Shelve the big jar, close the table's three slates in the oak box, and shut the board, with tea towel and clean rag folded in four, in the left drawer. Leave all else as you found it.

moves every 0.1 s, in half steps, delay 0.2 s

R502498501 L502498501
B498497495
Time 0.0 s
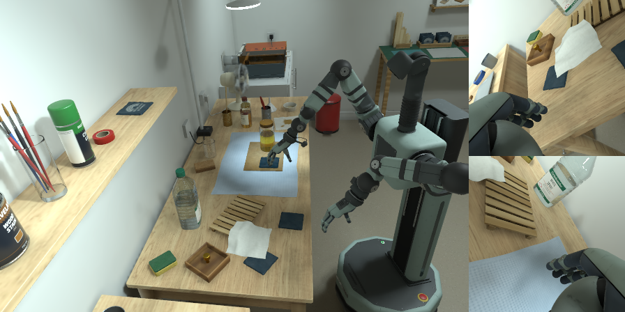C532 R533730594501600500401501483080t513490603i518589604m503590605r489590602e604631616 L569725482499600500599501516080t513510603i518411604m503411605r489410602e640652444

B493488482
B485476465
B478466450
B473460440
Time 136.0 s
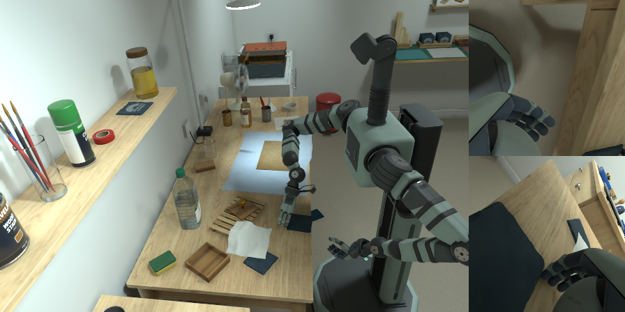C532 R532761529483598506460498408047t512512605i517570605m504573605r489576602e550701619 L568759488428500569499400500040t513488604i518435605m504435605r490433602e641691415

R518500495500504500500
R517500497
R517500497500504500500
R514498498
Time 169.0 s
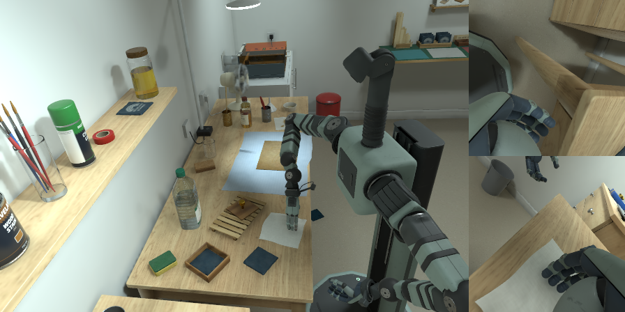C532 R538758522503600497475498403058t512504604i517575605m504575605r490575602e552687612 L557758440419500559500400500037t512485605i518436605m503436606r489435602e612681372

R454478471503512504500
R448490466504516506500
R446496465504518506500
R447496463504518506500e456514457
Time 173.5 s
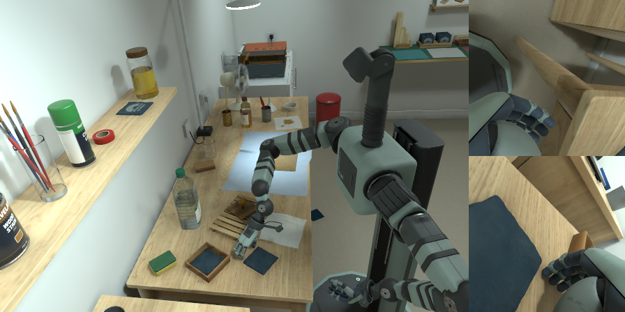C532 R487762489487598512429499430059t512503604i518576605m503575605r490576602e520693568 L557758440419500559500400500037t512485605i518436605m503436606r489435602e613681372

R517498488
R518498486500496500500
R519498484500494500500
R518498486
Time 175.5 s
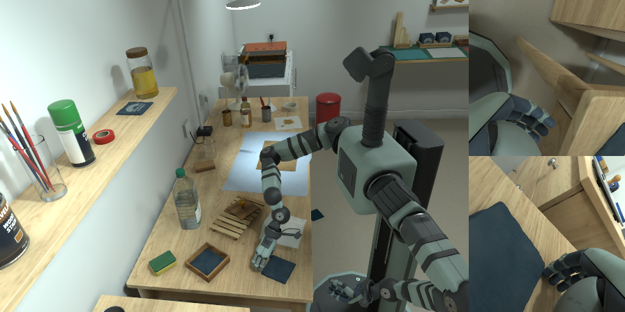C532 R504761474486598510441500419060t513503604i518575605m503575605r490576602e519696556 L557758440419500559500400500037t512485605i518436605m503436606r489435602e613681372

R521500488500496500500
R521500488500494500500
R519500489500494500500
R519500489498496499500t500500501e503508490
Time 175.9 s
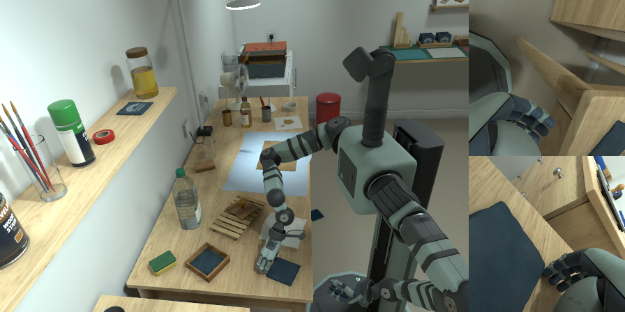C532 R508761471485598510445500417060t513503604i517575605m503575605r490576602e519696554 L557758440419500559500400500037t512485605i518436605m503436606r489435602e613681372

R520500490498496499500i501500501e503508490
R520500490500494500500e503508488
R520500490500494500500t501501500
R522500491500496500500t501503500i500497500m500499500
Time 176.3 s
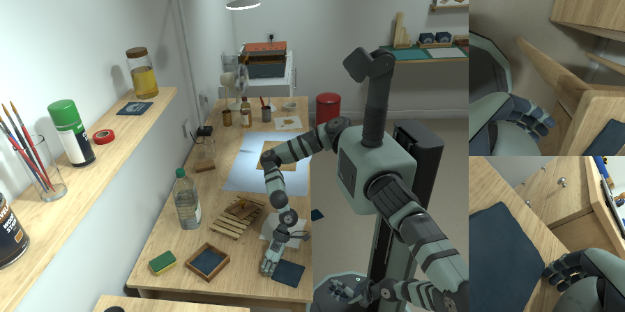C532 R512761468485599509448500415060t512503605i518576606m503575605r490576602e519697552 L557758440419500559500400500037t512485605i518436605m503436606r489435602e613681372

R522500491500496500500t501512500i500492500m500496500
R521500488500494500500t501521498i500487499m500493499
R520500490500494500500
R521500492500494500500t501508499i500496500m500499500
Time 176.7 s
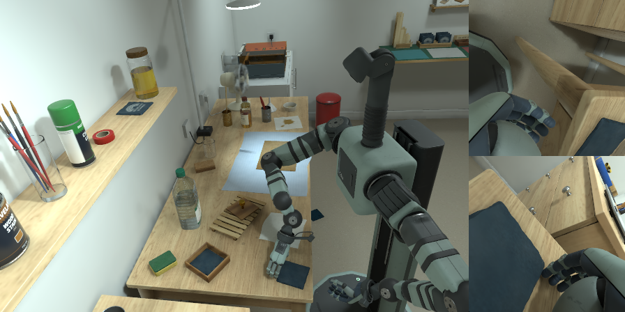C532 R516761465485599508451500413051t512508605i517572606m504573605r490576602e519698549 L557758440419500559500400500037t512485605i518436605m503436606r489435602e613681372

R522500491t500496500i500503500m500502500
R522500491500496500500t499490501i500502500m500497501r500491500
R521500492502494501500t499487501i501505500m500499501r500494500
R521500492502494501500t500484500i501508500m500503501r500499500
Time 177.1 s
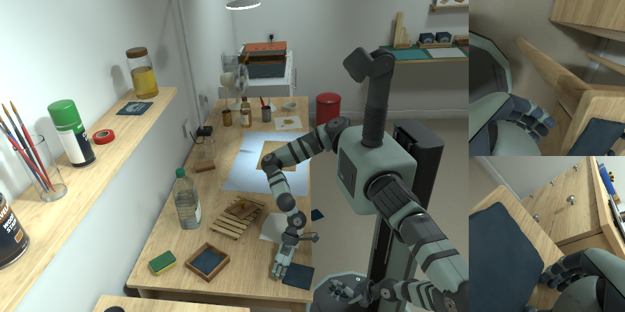C532 R521761463485599507454500411036t513520604i517566605m504571605r490576602e520699546 L557758440419500559500400500037t512485605i518436605m503436606r489435602e613681372

R520500492500494500500t501483499i501512500m500507500r500506500
R517500493t501485499i501512500e505510494
R513500495500498500500t501489499i501509499
Rt501494499
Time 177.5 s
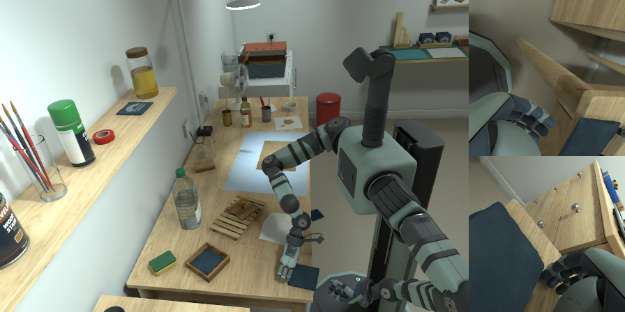C532 R524761461484598507458500409059t512502604i517575605m503573605r490574602e520699544 L557758440419500559500400500037t512485605i518436605m503436606r489435602e613681372

Rt501498499
R502500501t501501500i500499500
Rt501503500
Rt501505501i500496501
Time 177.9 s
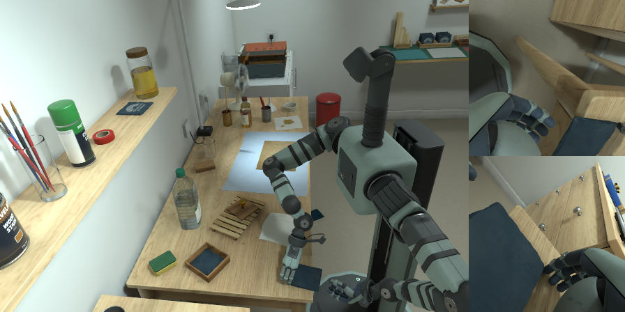C532 R526761460484598507458500409070t512495603i518581605m503575605r489576602e520700544 L557758440419500559500400500037t512485605i518436605m503436606r489435602e613681372

Rt501506501i500495501 L501504507500498500500
Rt501506501i500495501 L500510513500496500500i500501500m500501500r500501500
Rt501505501i500495501 L498516519501492503500
Rt501504500i500495500 L498520523501490503500t500499500
Rt501503500i500495500 L494520526501492503500
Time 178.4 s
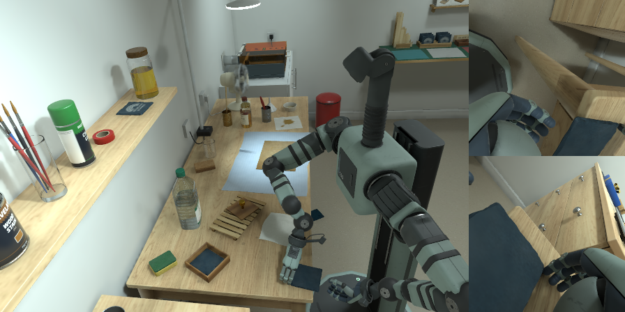C532 R526761460484598507458500409063t512501604i518578605m503575605r489576602e520700543 L557759442418500557500400500037t512485605i518436605m503436606r489436602e617686374

Rt501503500 L492516525500494500500i500501500m500501500r500501500
Ri500497500 L484510524500496500500
L476502522t500499500i500501500m500502500r500501500
L474498521i500501500r500501500
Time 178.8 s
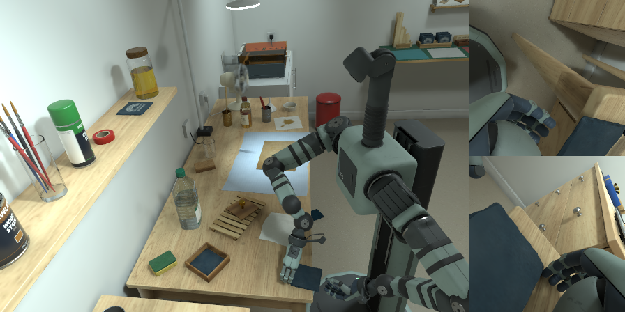C532 R526761460484598507458500409058t513504604i518575605m503575605r489576602e520700544 L555763447414498552502400499035t513485605i518437605m503437606r489436602e623696379

Ri500498500 L477498520t500498500i500501500r500501500
Rt501500500i500499500 L481500517
L485500513
Rt501500501
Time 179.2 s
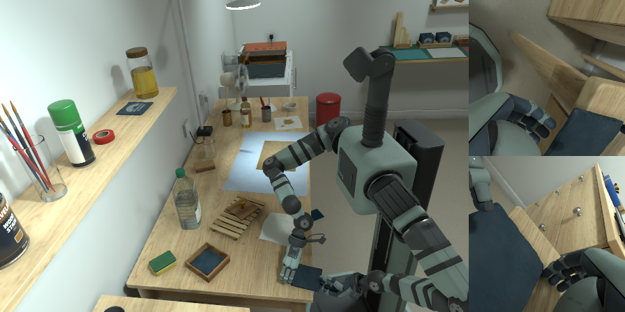C532 R526761460484598507458500409058t513504604i518574605m503575605r489576602e520700544 L549764451414498552502400499032t513483605i518438605m503438606r490438602e623701381

hold
Rt501499501i500500501 L501498503
L501498503
Rt501499500 Lt500498500i500501500m500502500r500502500
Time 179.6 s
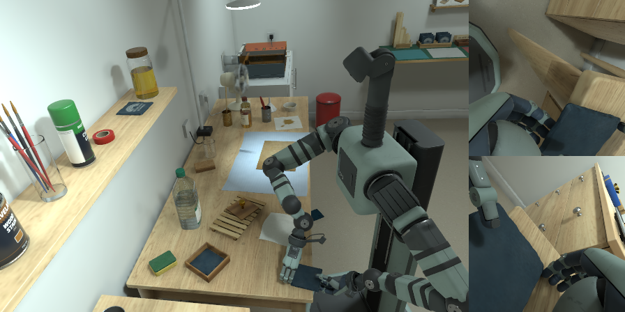C532 R526761460484598507458500409058t513504605i517574606m503575605r489576602e520700543 L548764452414498552502400499031t513483605i518438605m503438606r490438602e623702382

Lt500497500m500501500r500503500
L499500502t501490498i500505499m500503499r500505500
R501502503500500500500t501499499i501501499 Lt500497500i500502500m500503500r500502500
L499498502t500498500m500501500r500503500
Ri501502499 Lt500489497i500506499m500504499
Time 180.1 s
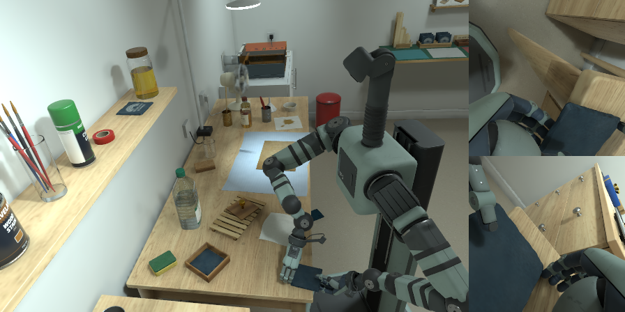C532 R526761460484598507458500409058t513504605i517574606m503575605r489576602e520700544 L547764452414498552502400499022t513476604i518442605m503441605r490442602e623702382

Lt499500500i500501500m500501500
Lt499500500
Lt500506502i500499501m500500501
Rt500499500 Lt500502500m500501500r500502500
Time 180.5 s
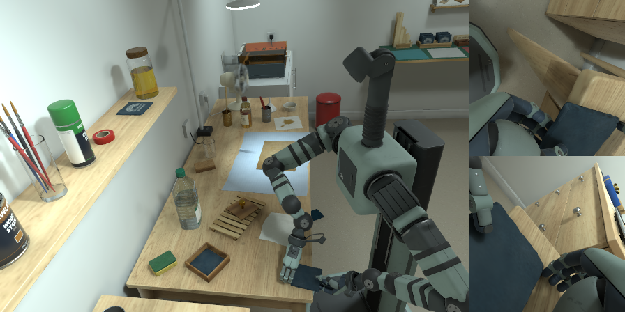C532 R526761460484598507458500409059t513503604i518575605m503575605r489576602e520700544 L547764452414498552502400499018t513474604i518443605m503443605r490443602e623702382

L501500503t500497500i500504500m500505500r500505500
Ri500502501 Lt500495500i500505500m500505500r500505500
Lt500496500i500505500m500505500r500505500
Lt500496500i500505500m500505500r500505500
Lt500496500i500505500m500505500r500505500
